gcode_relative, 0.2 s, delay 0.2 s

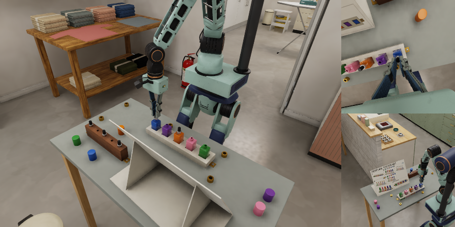R 400 -36 117, 0 0 -100, 0 -100 0, 11. Base. Camera 994 540 701, -63 -52 -58, -65 76 2

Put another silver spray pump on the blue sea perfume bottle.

G91 G1 X0.2 Y-0.1 Z-5.4 A0.0 B0.0 C0.0 S0.0
